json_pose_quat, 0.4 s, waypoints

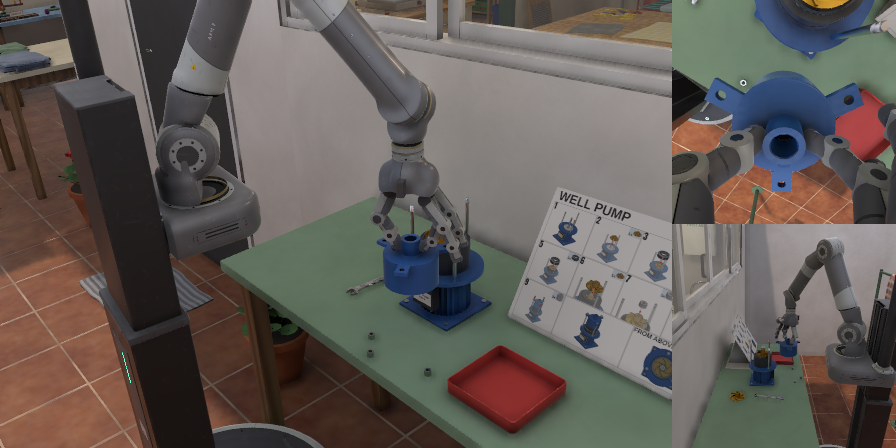R 365 -307 252, -1 0 -100, 63 -78 0, 30, tips 0 -28 175, 30 95 176, 0 25 178, -30 95 176. Camera -330 -1245 891, 44 78 -45, 85 -53 -8
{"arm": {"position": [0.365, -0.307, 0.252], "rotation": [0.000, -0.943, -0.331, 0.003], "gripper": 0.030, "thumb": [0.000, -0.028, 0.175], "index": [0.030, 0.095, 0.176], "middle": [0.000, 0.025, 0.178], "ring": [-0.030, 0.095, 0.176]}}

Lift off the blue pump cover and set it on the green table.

{"arm": {"position": [0.356, -0.312, 0.151], "rotation": [0.000, -0.973, -0.229, 0.001], "gripper": 0.015, "thumb": [0.000, -0.008, 0.168], "index": [0.030, 0.095, 0.177], "middle": [0.000, -0.005, 0.165]}}
